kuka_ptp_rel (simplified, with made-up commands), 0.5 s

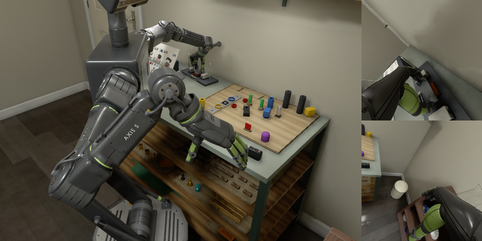R joints -35 76 80 119 90 -98 15, 314 -464 358, 0 0 -100, 100 0 0, 96, tips 15 -12 123, 21 106 124, 4 106 125, -13 107 122, -28 104 102. L joints 77 75 -105 51 67 -74 108, 327 756 65, 0 1 -100, 52 -86 -1, 66, tips 15 -6 124, 24 -88 125, 6 -87 125, -10 -43 55, -22 -41 51. Torso joints 441. Base. Camera 248 -975 801, -2 84 -55, 100 2 -1

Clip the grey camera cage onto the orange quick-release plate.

R: PTP_REL {A1 0.01, A2 0.11, A3 0.01, A4 0.10, A5 0.03, A6 -0.03, A7 0.18}
L: PTP_REL {A1 -0.63, A2 -0.32, A3 -0.04, A4 -0.52, A5 0.38, A6 0.56, A7 0.04}
L: GRIP(51.6)
